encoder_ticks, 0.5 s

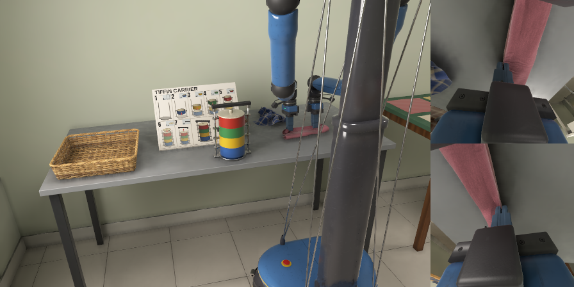R joints -12 7 78 2 -93 -77, 432 -131 29, -15 0 -99, 99 -1 -15, 2. L joints -28 14 69 4 -90 -62, 432 9 31, -14 0 -99, -99 1 14, 2. Torso joints 806. Base. Camera -1108 702 715, 89 -17 -42, -21 -98 -4
1906,2126,2937,2067,988,1175,2,1725,2209,2831,2091,1023,1338,2,806,0,0,2048

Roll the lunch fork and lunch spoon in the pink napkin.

1898,2090,2963,2049,1080,1178,0,1704,2164,2869,2052,1103,1364,0,806,0,0,2048
